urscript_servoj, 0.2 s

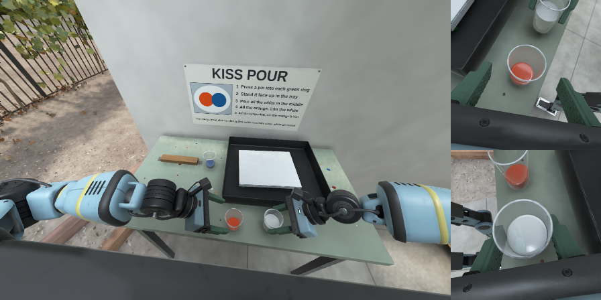R joints 104 55 -127 122 -72 19 130, 338 -123 64, 0 72 -70, 100 0 0, 54. L joints 72 50 -86 133 -126 43 -170, 326 39 103, 16 -70 -69, -97 -24 1, 85. Torso joints 492. Base. Head 6 44. Camera 130 9 579, 71 7 -70, 10 -99 0
servoj([1.8091, 0.9623, -2.2172, 2.1314, -1.2593, 0.3297, 2.2607]) # right
rq_move(130) # right
servoj([1.2495, 0.8652, -1.5083, 2.3235, -2.2016, 0.7532, -2.9668]) # left
rq_move(57) # left
set_torso([0.492])
set_base([0.000, 0.000, 0.0000])
set_head([0.1043, 0.7684])

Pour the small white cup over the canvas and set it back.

servoj([1.9187, 1.0043, -2.1972, 2.1966, -1.2628, 0.3921, 2.3551]) # right
rq_move(134) # right
servoj([1.2490, 0.8653, -1.5092, 2.3221, -2.2004, 0.7520, -2.9682]) # left
set_head([0.1065, 0.7689])
